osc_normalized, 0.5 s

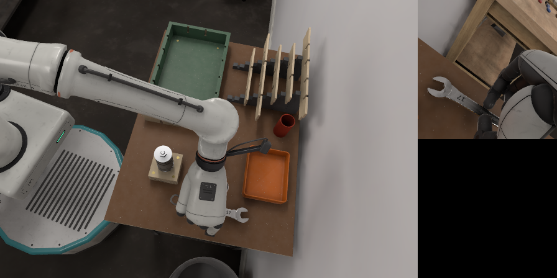R 712 49 33, 0 0 -100, 24 -97 0, 3, tips 24 45 155, 27 77 157, 9 62 91, -14 60 82, -31 59 74. Camera 701 -68 772, -8 39 -92, 93 36 7

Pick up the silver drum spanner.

[-0.204, -0.010, 0.575, 0.013, -0.005, -0.047, 1.00, 0.000, 0.000, 0.000, 0.000, 0.000, 0.000, 0.000, 0.000, 0.000, 0.000, 0.000, 0.000, 0.000, 0.000, 0.000]
